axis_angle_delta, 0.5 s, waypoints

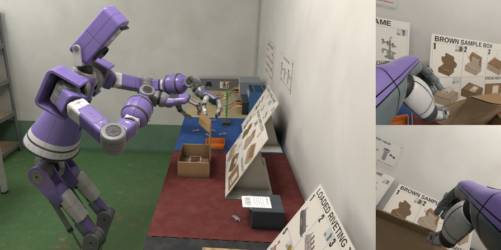R 567 -50 1105, 59 20 -78, 80 -6 60, 35, tips 15 22 125, 21 71 125, 4 72 125, -13 72 121. L 638 168 1039, 1 -73 -69, -100 0 -1, 34, tips 15 -22 125, 21 -72 126, 4 -71 125, -12 -71 122. Base. Camera 685 -1590 1586, -9 94 -33, 100 9 0

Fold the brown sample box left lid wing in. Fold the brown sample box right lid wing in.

right position: 3.2 -9.3 -2.7; rotation: 0.66 0.69 0.31 33.2; gripper: 3.4; thumb: 0.0 0.0 0.0; index: 0.0 0.0 0.0; middle: 0.0 0.0 0.0; ring: 0.0 0.0 0.0
left position: 0.0 0.0 0.0; gripper: 3.4; thumb: 0.0 0.0 0.0; index: 0.0 0.0 0.0; middle: 0.0 -0.1 0.0; ring: 0.0 0.0 0.0
base: 0.0 0.0 0.0
